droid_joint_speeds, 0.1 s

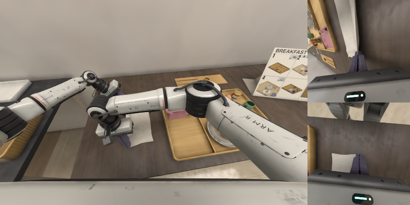R joints 75 -17 -99 74 -93 91 -94, 294 126 846, -15 -16 -98, -13 98 -14, 2. L joints 60 40 -71 68 -73 62 -160, 561 150 846, 8 -63 -77, -9 76 -64, 2. Torso joints 398. Base. Head 0 52. Camera 146 0 1360, 62 0 -78, 0 -100 0

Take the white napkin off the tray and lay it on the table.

[-0.03, 0.06, 0.07, 0.04, -0.02, -0.13, -0.05, 0.67, 0.08, 0.09, -0.04, 0.07, -0.08, 0.09, 0.07, 0.79, 0.000, 0.000, 0.000, 0.00, 0.00, 0.00]
